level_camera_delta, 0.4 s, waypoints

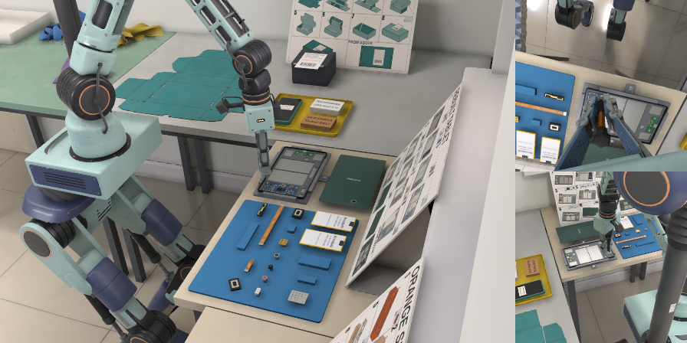R -45 798 1178, 3 100 0, -13 1 99, 11. Base. Camera 1642, -4 57 82, 100 8 0

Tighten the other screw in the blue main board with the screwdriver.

R501496500500496504495 B500500500
